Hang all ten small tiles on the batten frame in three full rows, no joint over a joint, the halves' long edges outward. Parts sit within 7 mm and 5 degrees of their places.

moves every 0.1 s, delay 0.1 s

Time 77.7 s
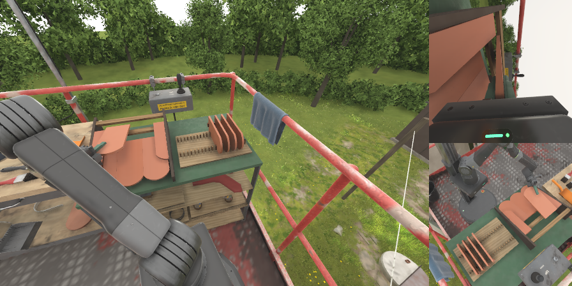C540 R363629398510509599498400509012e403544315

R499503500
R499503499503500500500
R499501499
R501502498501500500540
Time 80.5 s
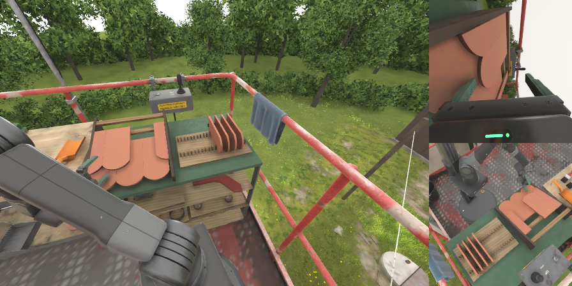C540 R369639372509508599501400508110e396547303

R541498511497501513460
R544498511496501515460
R547498511496501515460
R551498512496501515460
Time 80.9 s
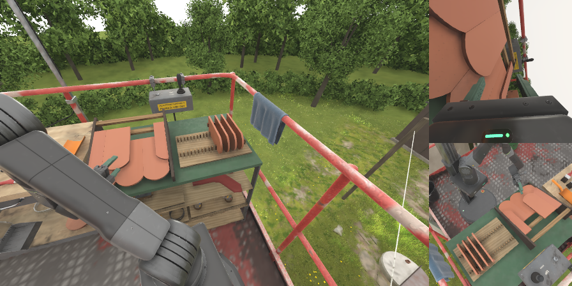C540 R387639376508515599521403513070e404540306

R553499513496501515500
R554500513496501515500
R555500513497501514500
R555500513497501514500
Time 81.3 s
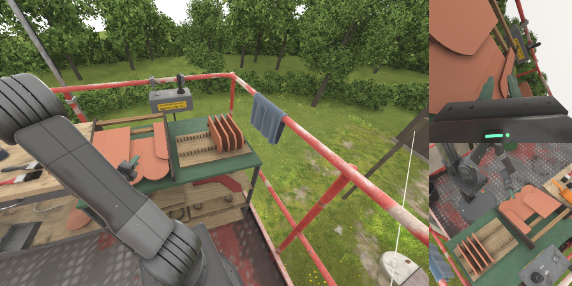C540 R409639382504523597542411519030e415533312

R554501513496501514500
R554502513496501513500
R555501513497501513500
R554501513497501513500
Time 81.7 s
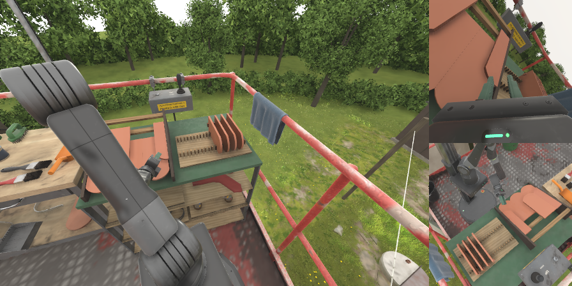C540 R433639388500528596559423523030e426529321

R554502513497501513500
R554502513497501514500
R554503513497501514500
R553503513497501514500
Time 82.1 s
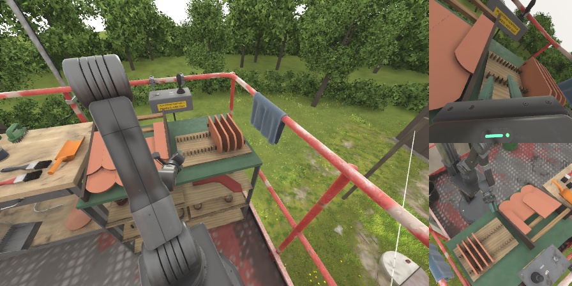C540 R456640394495533594574438526030e442529334

R553503512497501514500
R553503512497501514500
R553503512497500514500
R551503513496500514500
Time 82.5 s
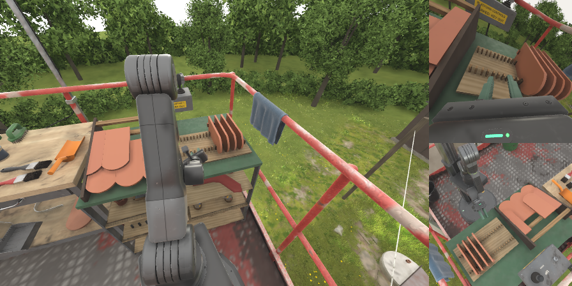C540 R479642400489536593586456528030e466530344

R549504512496501515500
R546504511497501515500
R543505510497500515500
R538504509496500514500
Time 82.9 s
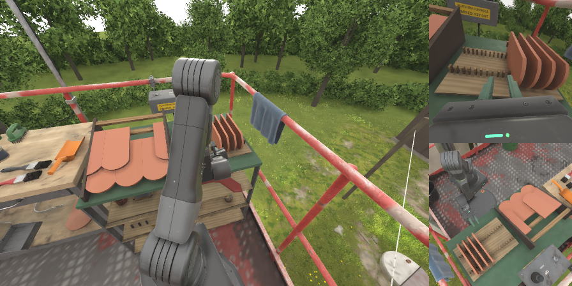C540 R500644406481538591593478529030e491532345

R532504507496501514500
R522502505497501512500
R513502503498500508500
R504501501499500504500
